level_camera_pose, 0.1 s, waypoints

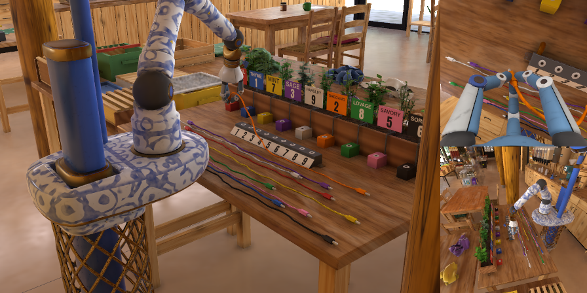R 14 551 1827, -8 96 27, 37 28 -89, 6, tips 0 -12 144, 9 5 145, -10 5 145. Base. Camera 1505, -2 38 93, 100 4 0
R503638707492596527537528411006t500500500i500500500m500500500 B500500500

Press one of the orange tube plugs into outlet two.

R510635704500599514529513405038t500529479i463479462m538480463 B499499500
